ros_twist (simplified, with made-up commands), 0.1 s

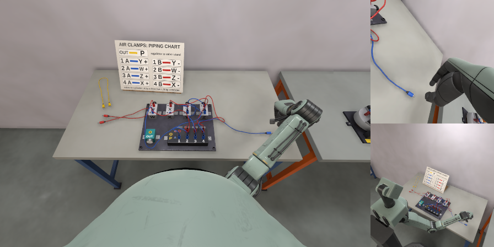R 580 -466 131, 0 -26 -97, 100 -5 2, 10, tips 19 35 149, 21 77 150, 8 52 89, -13 49 80. Base. Head 0 56. Camera 101 0 811, 56 0 -83, 0 -100 0

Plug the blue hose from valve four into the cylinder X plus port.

twist: {linear: {x: 0.010, y: -0.043, z: -0.087}, angular: {x: -0.08, y: -0.02, z: 0.18}}
gripper: {position: 0.010}
thumb: {thumb_x: 0.000, thumb_y: 0.000, thumb_z: 0.000}
index: {index_x: 0.000, index_y: 0.000, index_z: 0.000}
middle: {middle_x: 0.000, middle_y: 0.000, middle_z: 0.000}
ring: {ring_x: 0.000, ring_y: 0.000, ring_z: 0.000}
cmd_vel: {linear: {x: 0.000, y: 0.000}, angular: {z: 0.00}}
head: {pan: 0.00, tilt: 0.00}
